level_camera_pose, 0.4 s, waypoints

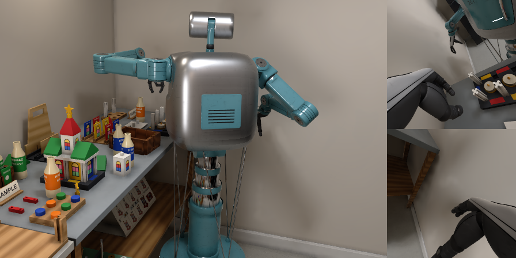R 377 664 2029, 2 100 -9, -24 9 97, 96, tips 15 -12 123, 21 106 124, 4 106 125. L -189 470 2106, 0 100 8, -99 1 -16, 16, tips 15 -25 124, 16 -68 125, 6 -43 74. Base. Camera 664, 1 31 95, 100 -4 0
R594666757502600491476509597096t500500500i500500500m500500500 L453617777500600508401501484016t500500500i500500500m500500500 B500500500

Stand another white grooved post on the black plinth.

L425617786491599513421501439016t499499500i500501500m500500499
